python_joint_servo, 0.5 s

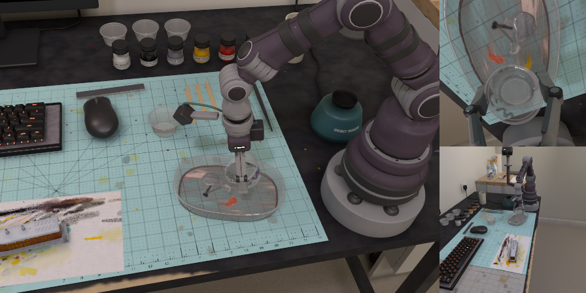R joints -40 37 -9 107 -8 45 3, 196 132 65, -12 -8 -99, 56 -83 0, 55. Camera -1 585 653, 32 -60 -74, -84 -53 7
arm.servo_j([-0.698, 0.649, -0.162, 1.860, -0.132, 0.780, 0.056])
arm.gripper.move(0.055)

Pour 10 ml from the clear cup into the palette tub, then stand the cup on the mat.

arm.servo_j([-0.677, 0.743, -0.145, 1.706, -0.148, 0.944, 0.076])
arm.gripper.move(0.053)
